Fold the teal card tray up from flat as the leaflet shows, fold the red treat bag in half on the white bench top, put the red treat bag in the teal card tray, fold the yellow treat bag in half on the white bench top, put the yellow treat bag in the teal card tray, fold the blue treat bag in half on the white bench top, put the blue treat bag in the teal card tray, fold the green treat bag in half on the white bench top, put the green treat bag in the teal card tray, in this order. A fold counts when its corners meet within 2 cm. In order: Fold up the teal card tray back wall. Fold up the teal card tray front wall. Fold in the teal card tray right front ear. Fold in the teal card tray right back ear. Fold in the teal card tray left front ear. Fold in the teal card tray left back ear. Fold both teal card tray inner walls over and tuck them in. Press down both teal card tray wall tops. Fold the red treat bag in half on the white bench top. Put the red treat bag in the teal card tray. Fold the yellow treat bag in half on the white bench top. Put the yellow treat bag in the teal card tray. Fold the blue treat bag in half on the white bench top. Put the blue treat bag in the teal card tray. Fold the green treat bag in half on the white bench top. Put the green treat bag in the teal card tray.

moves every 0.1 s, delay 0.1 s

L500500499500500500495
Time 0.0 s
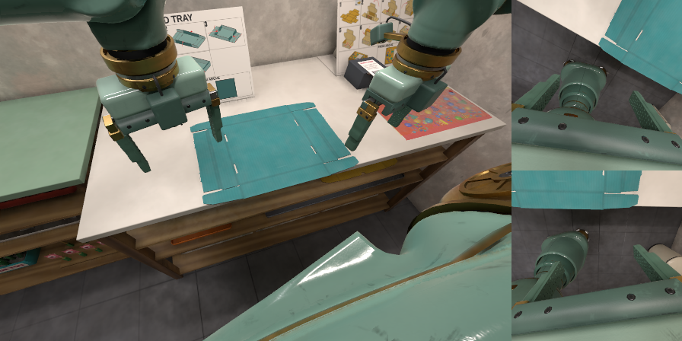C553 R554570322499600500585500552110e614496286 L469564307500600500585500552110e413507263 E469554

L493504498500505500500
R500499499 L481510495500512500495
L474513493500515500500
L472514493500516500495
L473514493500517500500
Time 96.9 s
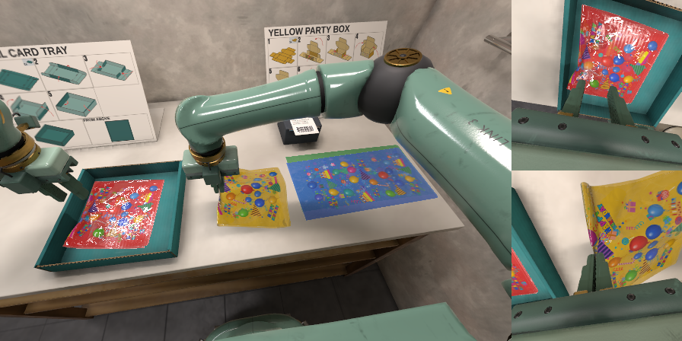C552 R472615319500600498599500512002e542543315 L399600308500600500599500511036e365545245 E492553

R479530497
R486524498
R493513499
hold
R500500499501500500500
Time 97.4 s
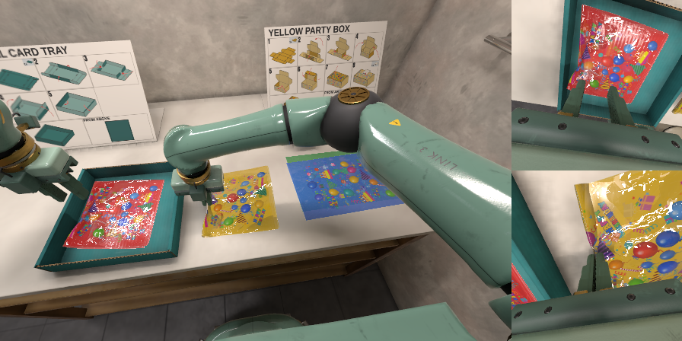C552 R465625318499600499599501512002e535550312 L399600308500600500599500511036e365545245 E492553

hold
hold
hold
hold
hold
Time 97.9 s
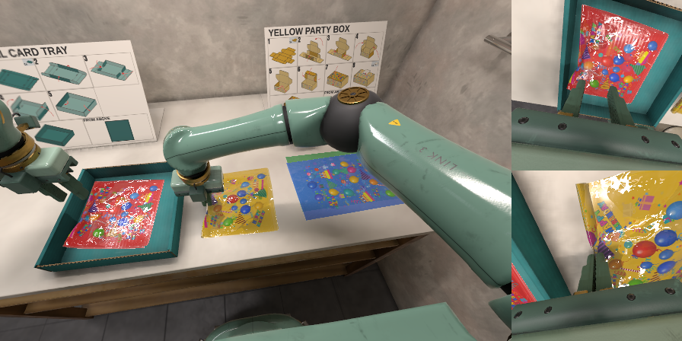C552 R465625318500600500599500512002e535550312 L399600308500600500599500511036e365545245 E492553

hold
hold
hold
hold
hold
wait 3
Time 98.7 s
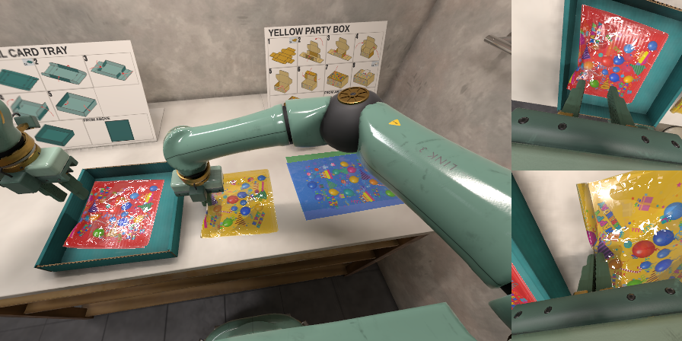C552 R465625318500600500599500512002e535550312 L399600308500600500599500511036e365545245 E492553

hold
hold
hold
hold
hold
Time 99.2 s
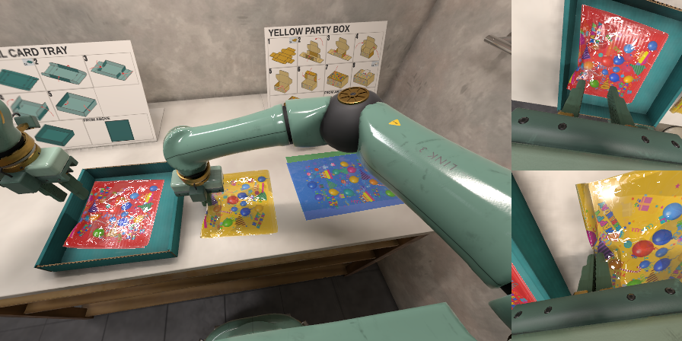C552 R465625318500600500599500512002e535550312 L399600308500600500599500511036e365545245 E492553

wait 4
R500500500500500500514
hold
hold
hold
R501491500500500500507
R503471500
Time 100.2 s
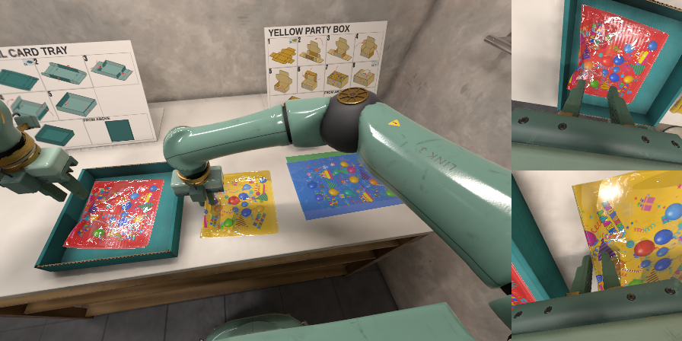C552 R465625318500600499599500512023e535550312 L399600308500600500599500511036e365545245 E492553

R510457501500500500507
R525459502
R537468503499500500506
R545477505e546485507
R549484506499500500505e549491504 L506500501
